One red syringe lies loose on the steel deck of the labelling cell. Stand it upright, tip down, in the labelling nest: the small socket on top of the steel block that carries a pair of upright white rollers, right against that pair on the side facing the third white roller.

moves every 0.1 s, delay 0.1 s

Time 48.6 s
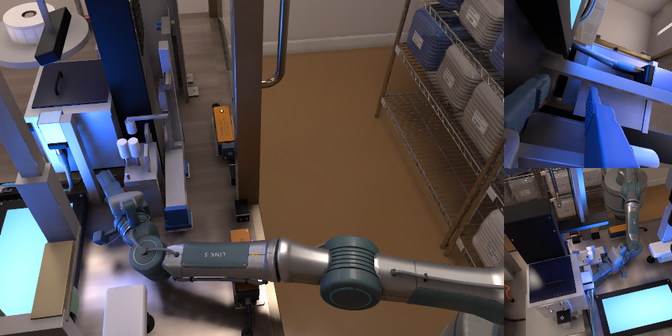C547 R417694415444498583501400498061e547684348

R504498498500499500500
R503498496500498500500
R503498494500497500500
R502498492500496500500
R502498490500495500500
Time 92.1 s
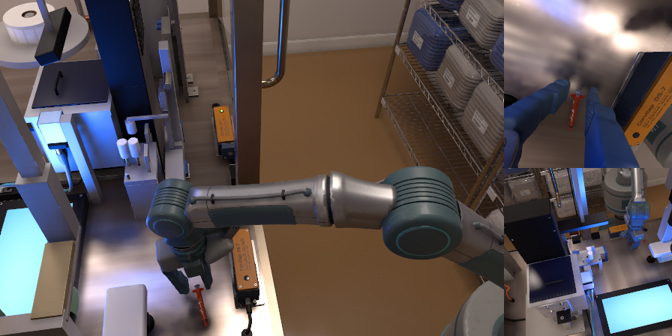C547 R478714357512599502597488522029e563635344

R502502500
R502503500
R501503499
R501502499
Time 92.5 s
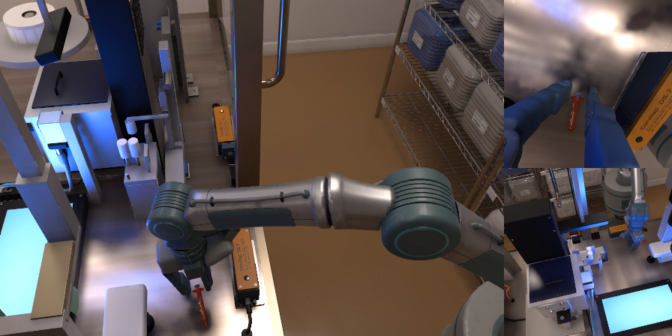C547 R478716357512599503597488522028e563635344

R501501499
R502501499
R502502499
R501499499
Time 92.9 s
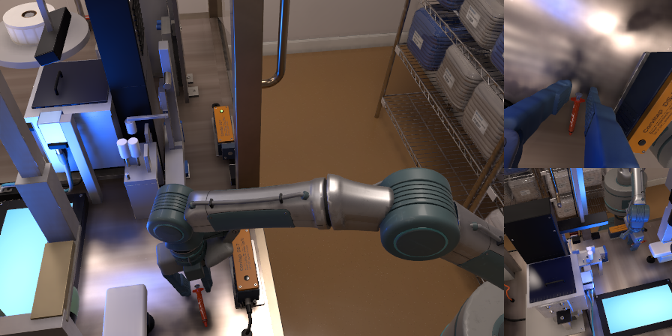C547 R478716357512599503597488522028e563635344

hold
hold
R502499499
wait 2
R502499499500500500497
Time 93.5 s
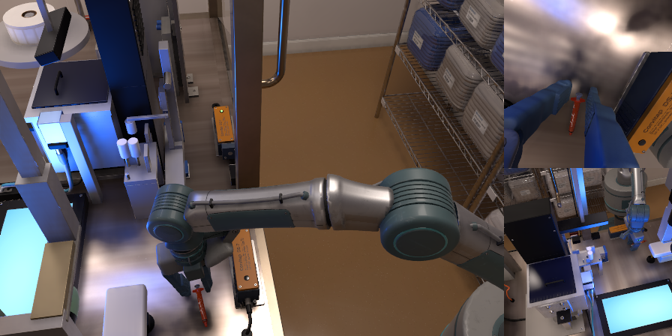C547 R478716357512599502597488522028e563635344

hold
R501499500500500500492
hold
hold
hold
